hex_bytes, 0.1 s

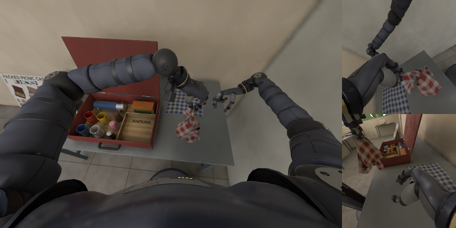R 279 524 367, -33 70 -63, -89 0 46, 40, tips 15 20 125, 23 74 125, 7 74 125, -10 40 66, -22 39 59. L 99 385 271, 6 100 0, -100 6 6, 0, tips 14 -37 124, 24 -48 125, 6 -49 125, -10 -43 56, -22 -42 51. Base. Head -3 58. Camera 726, 0 85 53, 100 0 0

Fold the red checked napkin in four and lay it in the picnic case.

8008008008008008009688008008008008008008008008008008008008008008008188117B9800800800FEE800800800800800800800800800800800800800800800800800800800800
